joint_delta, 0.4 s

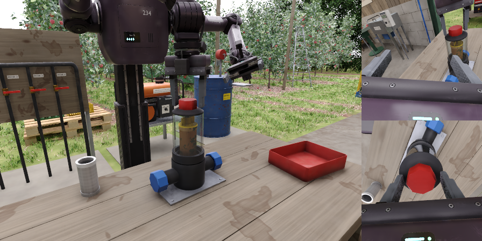R joints 117 -1 -133 76 -52 36 -138, 547 -5 251, 0 1 -100, 79 62 0, 66. L joints 21 95 -62 120 23 21 -132, 486 242 314, 68 -72 -14, -70 -60 -39, 110. Torso joints 806. Base. Camera 1039 -282 362, -85 44 -28, 46 89 -2

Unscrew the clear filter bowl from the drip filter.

R440532596472385430904500 L500501500500501500500500 B500500500
